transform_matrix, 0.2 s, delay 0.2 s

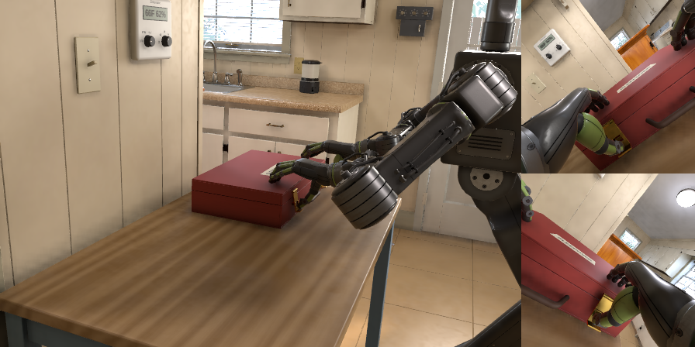R 444 -127 74, 60 0 -80, 80 -1 60, 76, tips 15 2 125, 21 92 125, 4 94 125, -13 90 122, -27 89 109. L 447 97 73, 61 -9 -79, -78 12 -61, 77, tips 15 -1 124, 21 -93 125, 4 -94 125, -13 -93 122, -27 -94 107. Base. Camera 75 1256 461, 35 -90 -27, -93 -38 4
right matrix: 0.008 0.800 0.599 0.444 1.000 -0.006 -0.004 -0.127 0.000 0.599 -0.800 0.074; gripper: 0.076; thumb: 0.015 0.002 0.125; index: 0.021 0.092 0.125; middle: 0.004 0.094 0.125; ring: -0.013 0.090 0.122; little: -0.027 0.089 0.109
left matrix: -0.150 -0.780 0.607 0.447 -0.989 0.123 -0.086 0.097 -0.008 -0.613 -0.790 0.073; gripper: 0.077; thumb: 0.015 -0.001 0.124; index: 0.021 -0.093 0.125; middle: 0.004 -0.094 0.125; ring: -0.013 -0.093 0.122; little: -0.027 -0.094 0.107
base: 0.000 0.000 0.000

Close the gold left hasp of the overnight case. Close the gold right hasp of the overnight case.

right matrix: 0.008 0.781 0.625 0.447 1.000 -0.002 -0.010 -0.127 -0.007 0.625 -0.781 0.070; gripper: 0.069; thumb: 0.015 0.006 0.125; index: 0.020 0.089 0.125; middle: 0.004 0.092 0.125; ring: -0.013 0.088 0.122; little: -0.027 0.090 0.109
left matrix: -0.151 -0.764 0.627 0.449 -0.989 0.124 -0.086 0.098 -0.012 -0.633 -0.774 0.066; gripper: 0.070; thumb: 0.015 -0.006 0.125; index: 0.021 -0.090 0.126; middle: 0.004 -0.092 0.125; ring: -0.013 -0.089 0.122; little: -0.027 -0.092 0.108
